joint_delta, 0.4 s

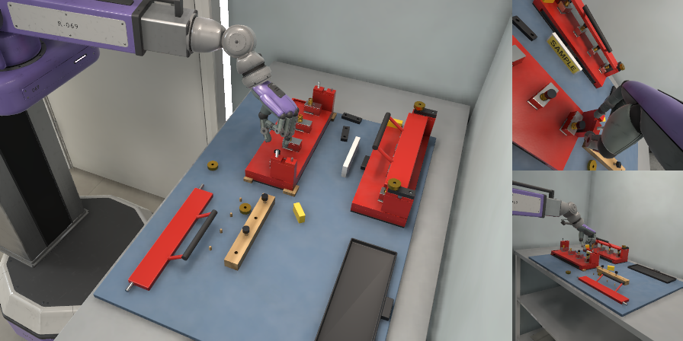R joints -17 85 79 -27 -54 18, 696 127 126, 1 -30 -95, 100 6 0, 10, tips 15 27 122, 15 69 123, 7 36 86, -9 31 78, -18 32 70. Torso joints 668. Base. Camera 1029 -627 820, -33 64 -69, 89 46 0

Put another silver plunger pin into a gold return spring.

R556527492537496432493t500500500i500498500m499500500r500500499l501500501
